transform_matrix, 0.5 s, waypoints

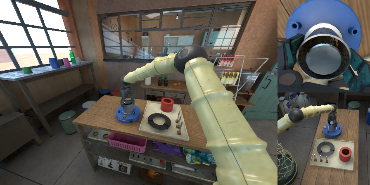R 865 -10 962, 1 -1 -100, 46 -89 1, 89. Camera 141 -13 1435, 89 -12 -44, -13 -99 0
matrix: 0.890 0.456 0.009 0.865 0.456 -0.890 -0.006 -0.010 0.005 0.010 -1.000 0.962; gripper: 0.089

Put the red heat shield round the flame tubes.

matrix: 0.890 0.457 0.008 0.864 0.457 -0.890 -0.007 -0.011 0.004 0.009 -1.000 0.961; gripper: 0.106
